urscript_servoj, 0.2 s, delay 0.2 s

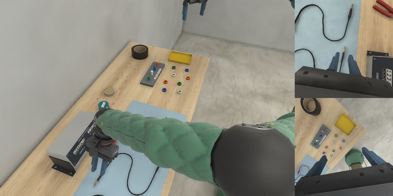R joints 117 12 -94 76 -65 97 -114, 794 128 338, 0 0 -100, 0 -100 0, 110. L joints 13 126 -46 111 92 -69 128, 394 871 59, -25 39 -88, 85 53 0, 27. Torso joints 534. Camera -3 910 795, 60 -38 -70, -52 -85 1
servoj([2.0424, 0.2015, -1.6429, 1.3344, -1.1307, 1.6963, -1.9965]) # right
rq_move(0) # right
servoj([0.2305, 2.1965, -0.7945, 1.9297, 1.5973, -1.2069, 2.2305]) # left
rq_move(191) # left
set_torso([0.534])

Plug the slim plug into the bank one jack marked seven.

servoj([2.0423, 0.2027, -1.6427, 1.3351, -1.1305, 1.6962, -1.9965]) # right
servoj([0.2216, 2.1783, -0.8020, 1.9303, 1.5782, -1.1942, 2.2493]) # left
